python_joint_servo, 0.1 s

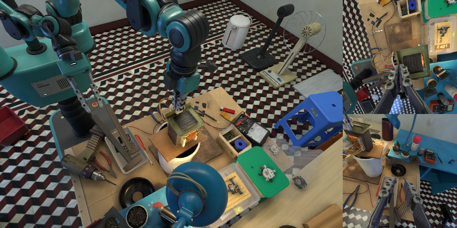R joints -47 16 139 -41 58 -121, 508 124 317, 77 0 -64, 0 -100 0, 26. L joints 15 43 96 0 90 76, 678 347 355, 1 0 -100, 100 2 1, 0. Torso joints 153. Camera 953 128 828, -46 33 -82, 52 85 5
right.servo_j([-0.821, 0.276, 2.428, -0.718, 1.016, -2.110])
right.gripper.move(0.026)
left.servo_j([0.256, 0.746, 1.681, 0.004, 1.564, 1.330])
left.gripper.move(0.000)
torso.move(0.153)

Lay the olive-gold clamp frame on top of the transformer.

left.servo_j([0.253, 0.748, 1.682, -0.003, 1.568, 1.333])
left.gripper.move(0.015)
